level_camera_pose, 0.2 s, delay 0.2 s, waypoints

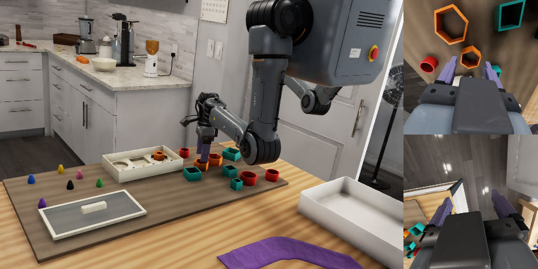R 349 424 1754, -9 98 19, 79 -5 61, 94. L 61 535 1261, 0 100 -1, 22 -1 -98, 62. Base. Camera 608, 4 34 94, 99 -11 0
R587606688491598519579495561094 L515634565500600499522499402062 B500500500

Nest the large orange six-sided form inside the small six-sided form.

R587606688492598518579495561094 L515634565500600500523500403062 B499500500
